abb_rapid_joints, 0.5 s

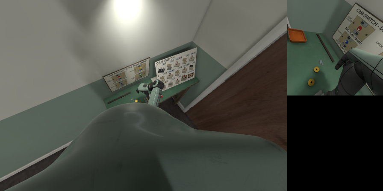R joints 29 8 91 37 -90 -75, 531 -102 110, 1 2 -100, 65 76 2, 52, tips 20 6 149, 20 102 150, 8 53 89, -13 49 80. Torso joints 805. Camera 91 -14 965, 44 -10 -89, -22 -98 0
MoveAbsJ [28.9,8.3,90.5,37.2,-90.1,-75.3], vmax, fine, tool0;
g_MoveTo 52.4;
Set_thumb [19.8,5.9,148.7];
Set_index [20.0,102.0,149.8];
Set_middle [8.3,52.8,89.0];
Set_ring [-13.3,48.7,79.9];
Set_torso [804.9];

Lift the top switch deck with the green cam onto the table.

MoveAbsJ [36.7,3.8,98.0,31.2,-81.0,-56.8], vmax, fine, tool0;
g_MoveTo 48.2;
Set_thumb [19.8,9.8,148.5];
Set_index [19.0,101.8,149.8];
Set_middle [8.3,52.7,88.5];
Set_ring [-13.3,47.7,79.9];
